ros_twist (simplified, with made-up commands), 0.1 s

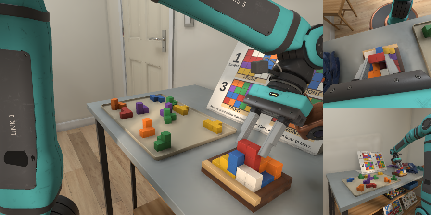R 386 -336 94, -55 15 -82, 26 97 0, 43. Camera -19 -463 321, 68 64 -35, 68 -73 0

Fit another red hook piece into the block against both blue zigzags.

twist: {linear: {x: 0.008, y: 0.005, z: -0.020}, angular: {x: 0.00, y: 0.00, z: 0.00}}
gripper: {position: 0.033}
